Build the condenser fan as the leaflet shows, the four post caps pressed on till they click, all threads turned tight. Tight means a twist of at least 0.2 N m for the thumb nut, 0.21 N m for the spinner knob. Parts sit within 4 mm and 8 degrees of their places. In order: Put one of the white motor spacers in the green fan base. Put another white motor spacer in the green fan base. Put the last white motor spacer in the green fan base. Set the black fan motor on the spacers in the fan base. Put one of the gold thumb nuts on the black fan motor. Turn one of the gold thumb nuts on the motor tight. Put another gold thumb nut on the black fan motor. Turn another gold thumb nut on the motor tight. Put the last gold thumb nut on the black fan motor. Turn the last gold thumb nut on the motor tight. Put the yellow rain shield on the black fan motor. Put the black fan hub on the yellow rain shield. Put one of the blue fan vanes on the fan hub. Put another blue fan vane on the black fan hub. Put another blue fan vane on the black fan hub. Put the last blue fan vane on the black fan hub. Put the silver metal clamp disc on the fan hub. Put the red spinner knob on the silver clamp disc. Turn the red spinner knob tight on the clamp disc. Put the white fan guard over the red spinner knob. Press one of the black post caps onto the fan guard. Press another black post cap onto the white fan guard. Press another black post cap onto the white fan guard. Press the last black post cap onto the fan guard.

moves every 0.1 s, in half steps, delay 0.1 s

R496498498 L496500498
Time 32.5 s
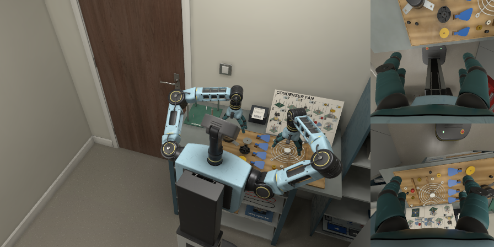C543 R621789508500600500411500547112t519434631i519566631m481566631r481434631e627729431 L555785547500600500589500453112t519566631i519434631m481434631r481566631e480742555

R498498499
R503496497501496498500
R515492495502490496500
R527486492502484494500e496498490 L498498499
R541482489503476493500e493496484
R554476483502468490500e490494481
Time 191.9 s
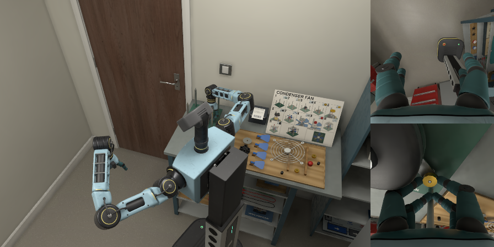C543 R534851635501598479600500506025t518475630i519516630m481507628r481492629e580778588 L401785468500600500565500576112t519566631i519434631m481434631r481566631e411764401

hold
hold
R501498498
R501498498498496499500
R504496502487472499500
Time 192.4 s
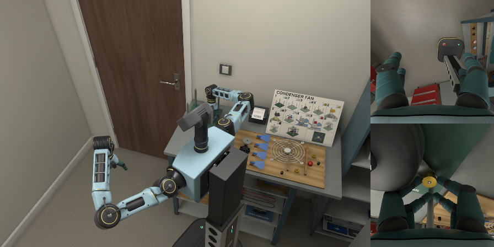C543 R534851635501598479600500505026t519474630i519516630m481508628r481492628e580778588 L401785468500600500565500576112t519566631i519434631m481434631r481566631e411764401

R507496503474446500500
R509496506459430505500
R508496507454426512500
R508496507460426514500t499501500
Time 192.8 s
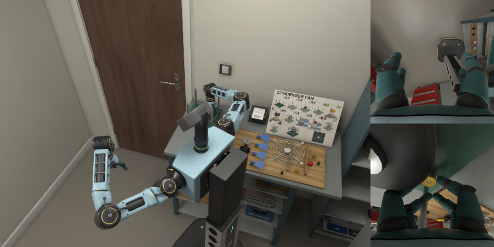C543 R535850636509592463592506538025t519475630i519516630m481508628r481492628e570781593 L401785468500600500565500576112t519566631i519434631m481434631r481566631e411764401

R506496507472430515500t500504501i500497501m500503503r500497503
R506498502485450511500t500509501
Rt500498501i500501501m500505503r500496503
Rt500506498i500487495m500491496r500510496
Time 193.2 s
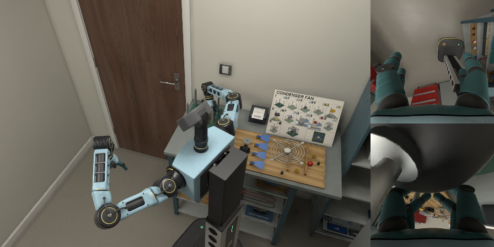C543 R536850637515588455576519562024t519477631i519517632m481511631r481489631e563783596 L401785468500600500565500576112t519566631i519434631m481434631r481566631e411764401

Rt500515493i500473485m500477486r500524486
Rt500520492i500469482m500472483r500528482
R499498497503502499500t500514495i500479489m500485491r500515491
R497498497504516495500t500510497i500485493m500490495r500510495
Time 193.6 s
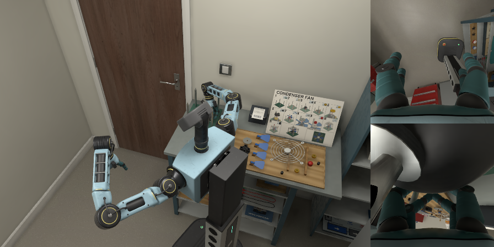C543 R536850636516588455575519563020t519477630i519513630m481505628r481495628e563783596 L401784468500600500565500576112t519566631i519434631m481434631r481566631e411764401

R495498496509534493500t500512496i500481491m500487493r500513493
R494498493516548492500t500515495i500477489m500483491r500517490
R495498491523552490500t500518494i500474486m500480488r500520487
R495500491530556491500t500518493i500472484m500478486r500522486
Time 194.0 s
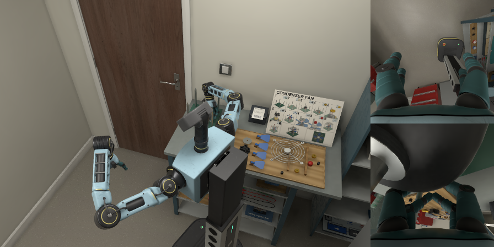C543 R535850636511591459588510546020t518478630i519514630m481505628r481495628e567782594 L401785468500600500565500576112t519566631i519434631m481434631r481566631e411764401

R494500489533558492500t500519492i500471483m500477485r500523484
R494500489535562495500t500521491i500468480m500475482r500526482
R494500489531560498500t500516495i500475487m500480488r500520488
R497500492522546500500t501505499i500491497m500493497r500507497
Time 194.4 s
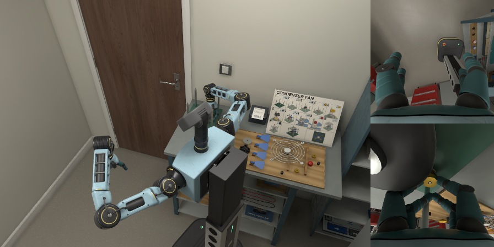C543 R534851635504597475599500516019t517479629i519513630m481505628r481495628e577779590 L401784468500600500565500576112t519566631i519434631m481434631r481566631e411764401

Rt501498500i500501500m500501500r500499500
R499498497t501497500i500503500m500503500r500498500
hold
hold
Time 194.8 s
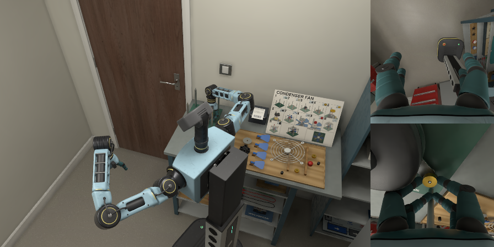C543 R533851635501598479600500505025t518475630i519516630m481508628r481493628e580778588 L401785468500600500565500576112t519566631i519434631m481434631r481566631e411764401

hold
hold
R504496502487472499500
R506496507472444499500
R509496510459428505500
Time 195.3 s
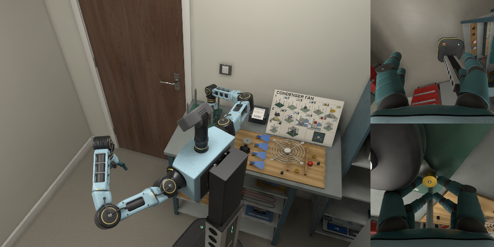C543 R534851635504596474599501517026t518475630i519517630m481508628r481493628e577779590 L401784468500600500565500576112t519566631i519434631m481434631r481566631e411764401

R508496512454426512500t500501500i500502500m500503500r500496500e411520539
R507496509462426515500i500503500m500509501r500490501
R506494507474430515500t500503501i500498501m500502503r500497503
R506496502487448510500t500509501i500498501m500502503
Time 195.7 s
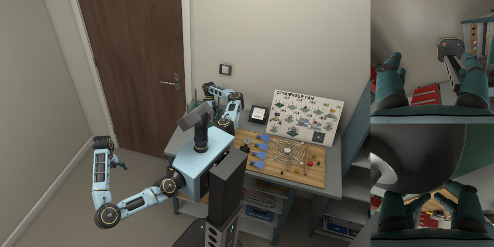C543 R535850637512589456583515554026t518476630i519518630m481513629r481487629e564782595 L401785468500600500565500576112t519566631i519434631m481434631r481566631e411764401

Rt500498501m500500502r500501502
R503498497497490501500t500499500i500499500m500502501r500499500
Rt500508497i500485494m500488495r500512494
Rt500520492i500473486m500475486r500525485
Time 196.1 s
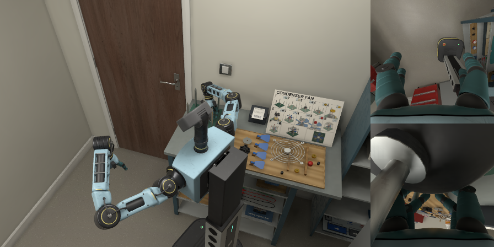C543 R536850637516588455575519563025t518476631i519517631m481512630r481489630e562782596 L401784468500600500565500576112t519566631i519434631m481434631r481566631e411764401

R501500498501502498500t500520493i500473486m500475486r500525486
R499498497504518495500t500512496i500483493m500490495r500510495
R498498495509534493500
R496498494516548492500t500514495i500480491m500487493r500513493
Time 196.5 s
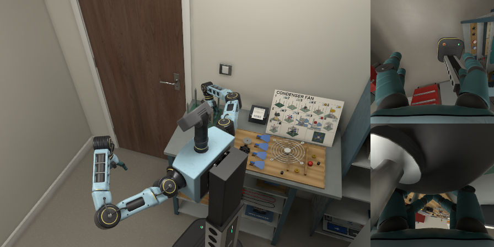C543 R536850636515588456580516558022t518477630i519515630m481506628r481495627e563782596 L401785468500600500565500576112t519566631i519434631m481434631r481566631e411764401

R495500491523552490500t500517494i500476488m500483490r500516491
R495500491530556491500t501519493i500473486m500480488r500519488
R494500489533558492500t501521492i500470483m500477485r500522486
R494500489535562495500t501523490i500467480m500475482r500525483
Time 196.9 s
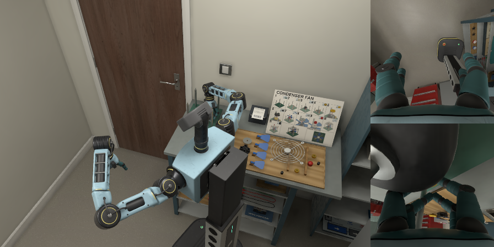C543 R534851636508594466594504533019t518479630i519514630m481506628r481495627e572780593 L401785468500600500565500576112t519566631i519434631m481434631r481566631e411764401

R494500489533562498500t500517494i500475487m500480488r500519488
R497500492522546500500t500506499i500491497m500493497r500507497
R498500495513526501500t500498500i500501500m500501500r500499500
Rt500497500i500503500m500503500r500497500
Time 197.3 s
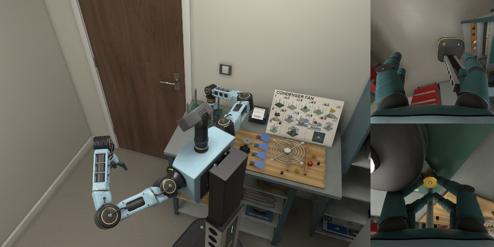C543 R533851635501598479600500507021t518478630i519515630m481507628r481495628e579778589 L401784468500600500565500576112t519566631i519434631m481434631r481566631e411764401

hold
R501498498500502500500
hold
hold
R506496502486472498500t501500500
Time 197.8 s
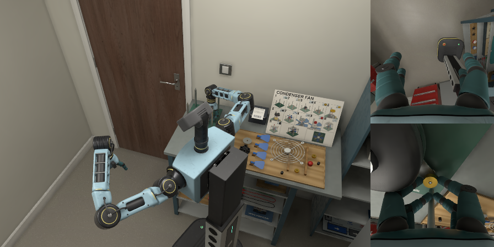C543 R533851635501598480600500505025t518476630i519517630m481509628r481493627e580778588 L401785468500600500565500576112t519566631i519434631m481434631r481566631e411764401

R509496504472444499500
R510494508458428507500
R509494510454426512500
R508496507460426514500
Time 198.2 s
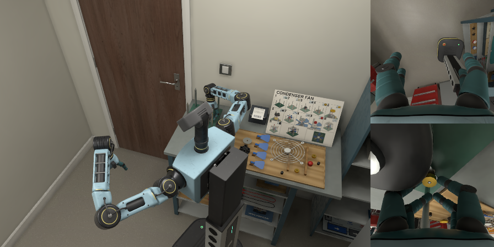C543 R535850636508594465594504533026t519475630i519517630m481509628r481493627e570781593 L401785468500600500565500576112t519566631i519434631m481434631r481566631e411764401

R507498505472430515500t500498501i500498501m500502503r500496504
R506498500485448511500
Ri500497501r500497503
Rt500509498i500489496m500492496r500509496
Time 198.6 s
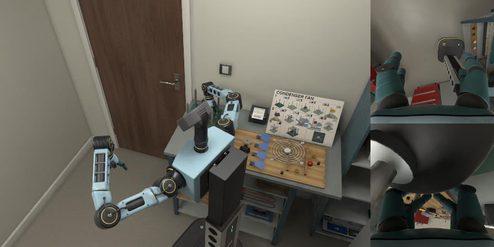C543 R536850637515588455577518562027t519474631i519517631m481511630r481489631e563783596 L401785468500600500565500576112t519566631i519434631m481434631r481566631e411764401

Rt500519494i500476488m500478488r500523487
Rt500525490i500466479m500469479r500531478
R498498499503504499500m500474482r500526482
R496498498503518497500t500524490i500466479m500473481r500527481
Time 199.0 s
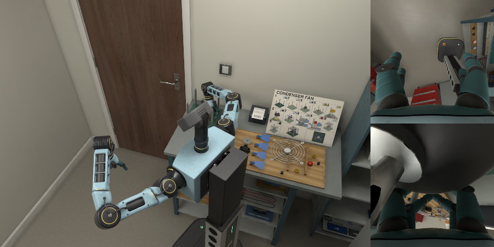C543 R536850636516588455575519564020t519478630i519514630m481505628r481495628e563783596 L401784468500600500565500576112t519566631i519434631m481434631r481566631e411764401

R495498496509536493500
R493498495516548492500
R493498495525552491500
R491500494532556491500
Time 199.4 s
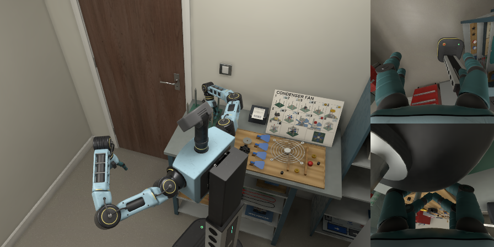C543 R536850635512590457586512550019t518478630i519513630m481505628r481495628e567782594 L401784468500600500565500576112t519566631i519434631m481434631r481566631e411764401

R491502496535558493500
R490502498535564495500
R492502499533564498500t501517494i500475486m500479487r500521487
R493502501523550501500t501506498i500491496m500492496r500508496
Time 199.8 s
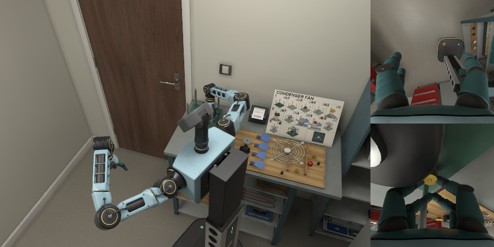C543 R534851634505596472598501522018t517479630i519513630m481505628r481495628e577779590 L401785467500600500565500576112t519566631i519434631m481434631r481566631e411764401

Rt500499500i500501500m500501500r500499500
Rt500497500i500502500m500503500r500497500
hold
hold
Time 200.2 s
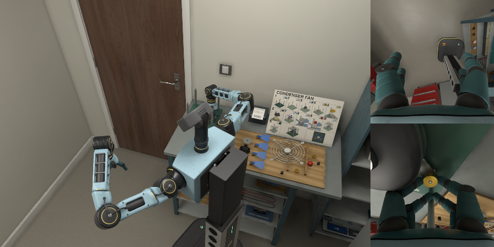C543 R533851635501598479600500505024t517477630i519516631m481508628r481493628e580778588 L401785468500600500565500576112t519566631i519434631m481434631r481566631e411764401

hold
hold
hold
R504498502487472499500
R507496505472444499500
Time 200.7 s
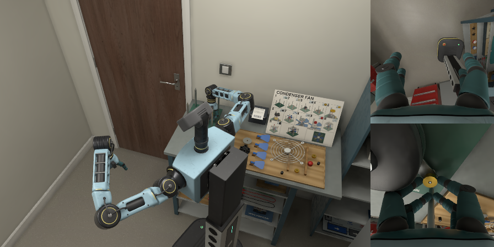C543 R533851635501598479600500505025t517476630i519516630m481508628r481492628e579778589 L401784468500600500565500576112t519566631i519434631m481434631r481566631e411764401

R510494508459426505500e423516540
R509494510452424511500e409520538
R509494510462426515500
R509496506472430515500t501498501i500501500m500503503r500497503
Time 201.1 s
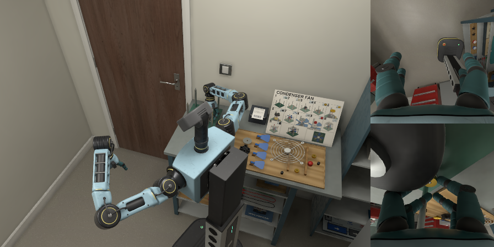C543 R535850636510591460590509542025t518475630i519516630m481508628r481492628e566781595 L401785468500600500565500576112t519566631i519434631m481434631r481566631e411764401

R506498502487450510500t501507499i500488496m500494498r500506498
R503498499493472506500t501517495i500474488m500480490r500520490
Rt500524490i500465479m500470480r500529480
R499498497500500500500t500522491i500467480m500474482r500526482
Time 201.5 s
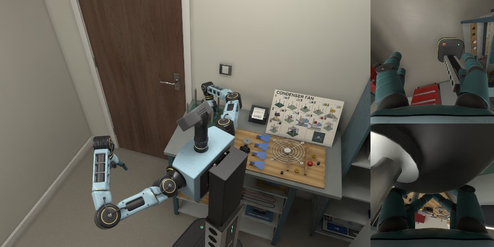C543 R536850637516588455575519563021t519477630i519514630m481506628r481495628e562783596 L401784468500600500565500576112t519566631i519434631m481434631r481566631e411764400

R498498495504518495500t500523491i500466480m500473482r500527482
R497496492509536493500
R495498491516548492500
R495498491523552490500i500466479
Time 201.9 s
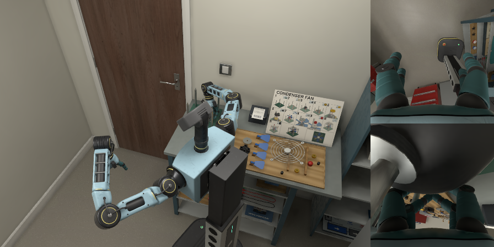C543 R536850636514589456582515555020t518478630i519514630m481505628r481495628e565782595 L401784468500600500565500576112t519566631i519434631m481434631r481566631e411764401

R493500491530556491500
R492502493534558490500
R491502496535562495500
R492504499533562498500t501517494i500474486m500479487r500521487
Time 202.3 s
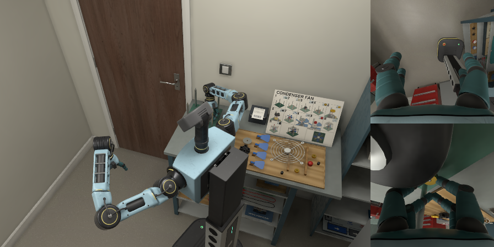C543 R535850634508594468596502529018t517479630i519512630m481505628r481495628e575779591 L401784467500600500565500576112t519566631i519434631m481434631r481566631e411764401

R493502501523548501500t501506498i500491496m500492496r500507496
R496502505t501499500i500501500m500501500r500499500
Rt500497500i500502500m500503500r500497500
hold
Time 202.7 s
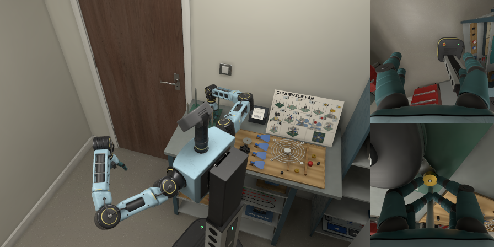C543 R533851635501598479600500506022t518478630i519515630m481507628r481494628e579778589 L401785468500600500565500576112t519566631i519434631m481434631r481566631e411764401

hold
hold
Ri500499499
hold
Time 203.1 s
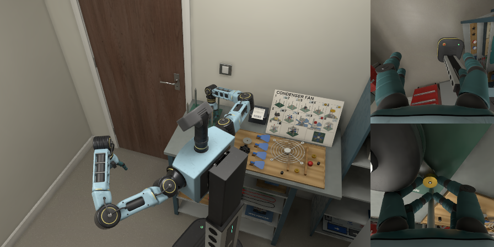C543 R533851635501598479600500505025t517475630i519516630m481508628r481492628e579778589 L401784468500600500565500576112t519566631i519434631m481434631r481566631e411764401

hold
R504498502487472499500
R507496503472444499500
R510494508459428505500
R509494510454426512500
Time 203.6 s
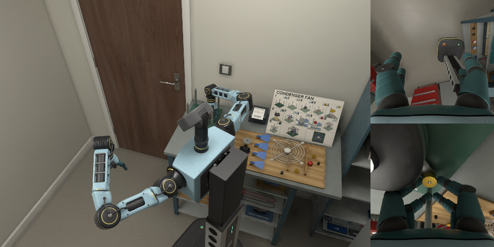C543 R534851635506596471597501523025t517475630i519516630m481508628r481492628e573780592 L401784468500600500565500576112t519566631i519434631m481434631r481566631e411764401

R507496509460426514500
R507496505472430515500t501498501i500503501m500505503r500495503
R506498502485448511500t501507499i500489497m500493498r500507498
Rt501517495i500475488m500480489r500520489
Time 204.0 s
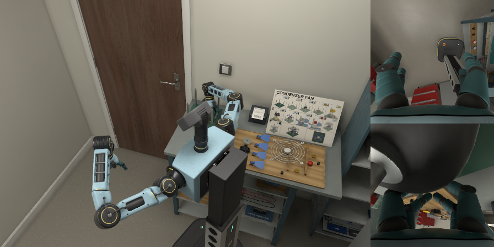C543 R536850637514588455580516558027t518474630i519517630m481510629r481491629e563783596 L401785468500600500565500576112t519566631i519434631m481434631r481566631e411764401

R501498498t501524491i500466480m500469480r500531480
R499498497502500501500m500473482r500526482
R498498495504518495500t500523491i500467481m500473482r500527482
R496498494509534493500
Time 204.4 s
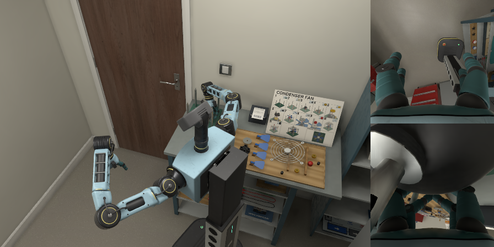C543 R536850637516588455575518563020t519478630i519514629m481505628r481495628e563783596 L401784468500600500565500576112t519566631i519434631m481434631r481566631e411764401

R495498491516548492500
R496498490523552490500i500467480
R494500489530556491500
R493502491533558492500
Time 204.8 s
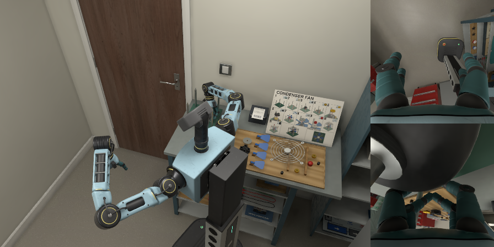C543 R535850635511591461589509544019t517478630i519513630m481505628r481495628e570781593 L401784468500600500565500576112t519566631i519434631m481434631r481566631e411764401

R491502496535564495500
R490504498533564498500t501516494i500475486m500479487r500521487
R493502501523548501500t501505498i500491496m500492496r500508496
Rt501498500i500501500m500501500r500499500
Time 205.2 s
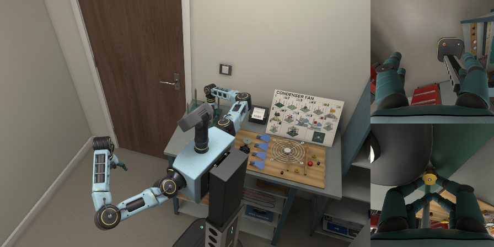C543 R534851634503597476599500513018t516479629i519513630m481505628r481495628e579778589 L401785467500600500565500576112t519566631i519434631m481434631r481566631e411764401

Rt501497500i500503500m500503500r500497500
hold
R500500500500502500500
hold
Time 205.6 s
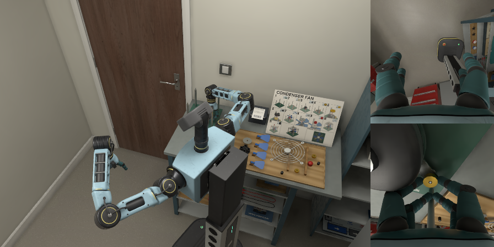C543 R533851635501598479600500505025t517476629i519517630m481508628r481493628e580778588 L401785469500600500565500576112t519566631i519434631m481434631r481566631e411764401

R502498496
Ri500499499
Rt500502500i500499500
Rt500505500
Rt500505500
Rt500505500
